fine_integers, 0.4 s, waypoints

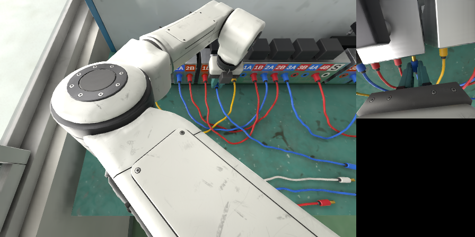R 836 50 83, 11 0 -99, 0 -100 0, 15. Base. Head 0 67. Camera 500 195 542, 39 0 -92, 0 -100 0
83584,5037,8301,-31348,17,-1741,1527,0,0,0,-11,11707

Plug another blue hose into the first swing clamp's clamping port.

84310,4992,8244,-31356,14,-1603,39,19,0,-2,-13,11705
